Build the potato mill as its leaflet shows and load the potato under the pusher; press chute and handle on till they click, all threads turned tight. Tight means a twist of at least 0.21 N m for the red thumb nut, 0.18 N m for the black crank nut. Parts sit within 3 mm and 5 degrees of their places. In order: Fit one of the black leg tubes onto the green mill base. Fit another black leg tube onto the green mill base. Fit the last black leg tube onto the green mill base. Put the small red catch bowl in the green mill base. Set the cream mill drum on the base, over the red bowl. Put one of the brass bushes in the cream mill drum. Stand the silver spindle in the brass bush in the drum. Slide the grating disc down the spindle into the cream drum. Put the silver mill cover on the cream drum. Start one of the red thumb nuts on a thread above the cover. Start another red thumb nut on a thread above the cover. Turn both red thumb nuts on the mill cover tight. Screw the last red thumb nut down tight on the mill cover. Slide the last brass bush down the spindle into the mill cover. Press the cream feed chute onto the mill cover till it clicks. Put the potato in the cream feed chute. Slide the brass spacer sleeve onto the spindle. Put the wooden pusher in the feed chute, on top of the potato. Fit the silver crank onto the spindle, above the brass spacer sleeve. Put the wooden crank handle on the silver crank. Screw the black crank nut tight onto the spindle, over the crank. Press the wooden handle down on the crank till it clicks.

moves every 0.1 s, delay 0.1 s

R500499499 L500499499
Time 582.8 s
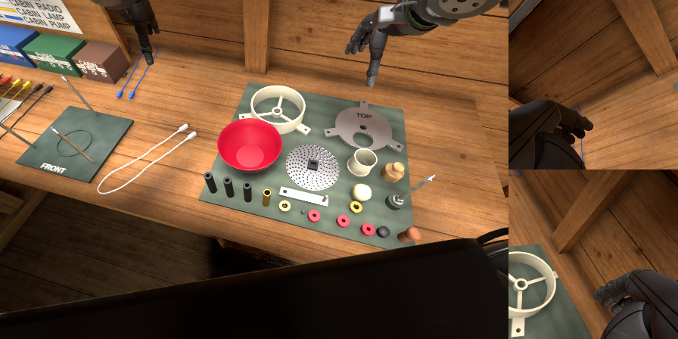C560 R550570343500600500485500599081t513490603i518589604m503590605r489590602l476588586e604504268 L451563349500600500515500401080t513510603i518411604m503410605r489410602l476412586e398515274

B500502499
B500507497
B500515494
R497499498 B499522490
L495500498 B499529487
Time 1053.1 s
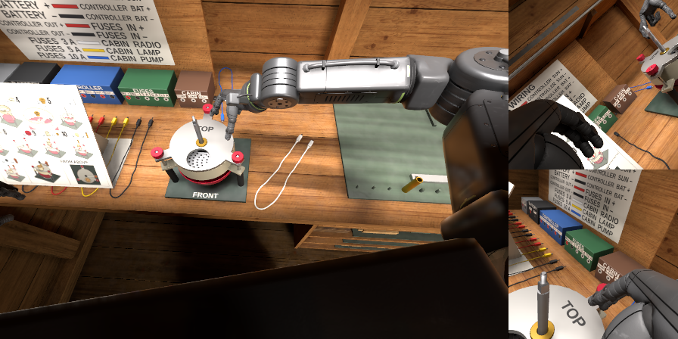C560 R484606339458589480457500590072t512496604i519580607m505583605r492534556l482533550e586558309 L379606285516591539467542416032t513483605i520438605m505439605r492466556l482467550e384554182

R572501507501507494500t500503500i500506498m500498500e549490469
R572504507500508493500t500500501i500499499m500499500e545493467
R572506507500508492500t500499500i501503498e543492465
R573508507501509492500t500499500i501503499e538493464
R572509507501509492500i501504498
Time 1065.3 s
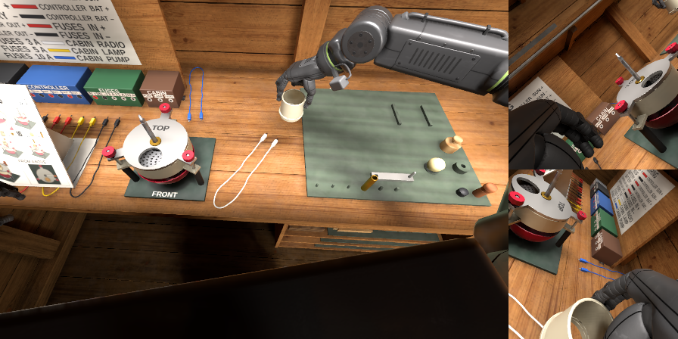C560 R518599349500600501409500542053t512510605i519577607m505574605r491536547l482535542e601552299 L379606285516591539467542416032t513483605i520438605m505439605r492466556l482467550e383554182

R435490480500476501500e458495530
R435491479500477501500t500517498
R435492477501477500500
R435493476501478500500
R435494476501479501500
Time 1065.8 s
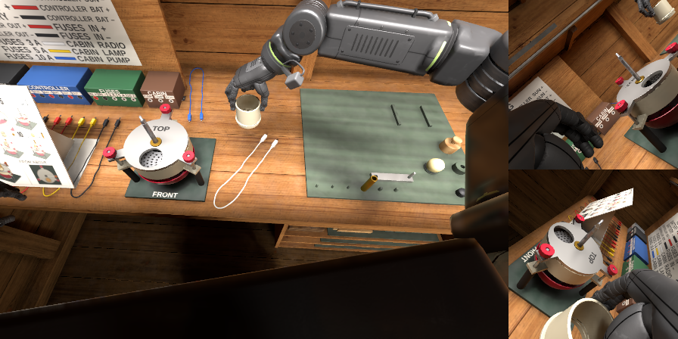C560 R490596341500600501400500509053t512510605i519577607m505574605r491536547l482535542e582551312 L379607285516591539467542416032t513483605i520438605m505439605r492466556l482467550e383554182

R435495476500480501500e443502520
R435497476500481501500e440502517
R435498476500482501500e437502513
R435501477500483501500e434503508
R435503478501484501500
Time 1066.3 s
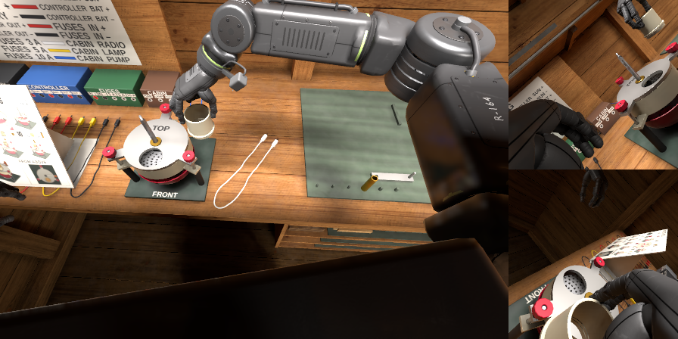C560 R463594332500600500402500482053t512510605i519577607m505574605r491536547l482535542e557551318 L379607285516591539467542416032t513483605i520438605m505439605r492466556l482467550e384554181

R435508479501486501500t501517498
R437513481501488501500
R445520485501492501500
R456525489501495501500
R472525493
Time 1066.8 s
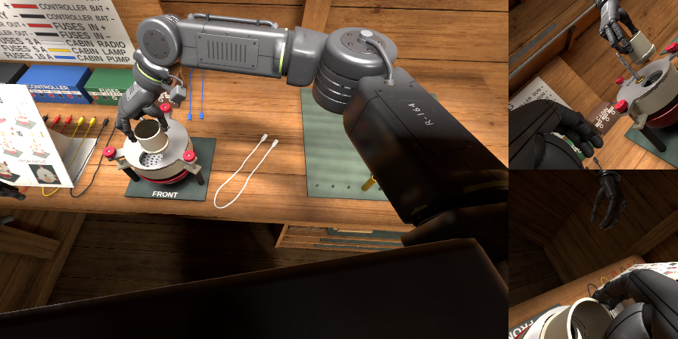C560 R438601325499600500406499466053t513510605i519577607m505574605r491536547l482535542e531557316 L380607285516591539467542416032t513483605i520438605m505439605r492466556l482467550e384554182

R485522496
R495515499
R499507500
hold
hold
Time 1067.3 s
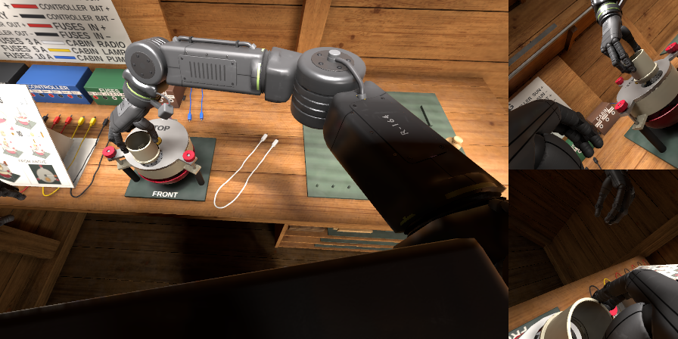C560 R433607324499600501406499465053t513510605i519577607m505574605r491536547l482535542e526560314 L380606285516591539467542416032t513483605i520438605m505439605r492466556l482467550e384554181

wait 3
R503499499
Re501497500
R503499499
hold
hold
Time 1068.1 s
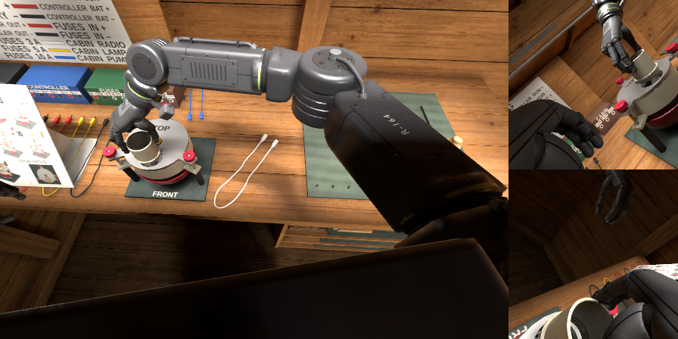C560 R434607324499600501406499465053t513510605i519577607m505574605r491536547l482535542e527560314 L380607285516591539467542416032t513483605i520438605m505439605r492466556l482467550e384554182

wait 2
R502501499
R502504499
R501507499
R501507499
R501506499
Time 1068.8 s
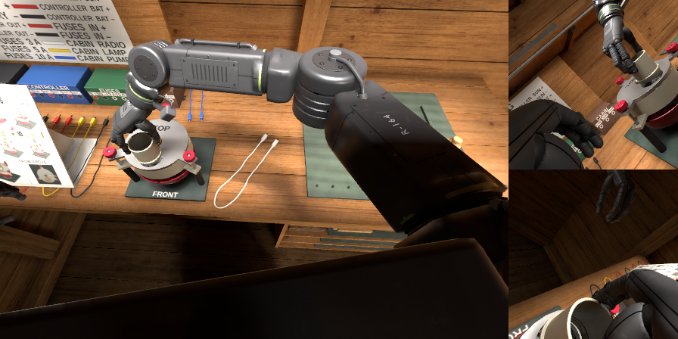C560 R434609324499600501406499465053t513510605i519577607m505574605r491536547l482535542e527561314 L380607285516591539467542416032t513483605i520438605m505439605r492466556l482467550e384554182

R501504499
R502503499
R502502499
hold
hold
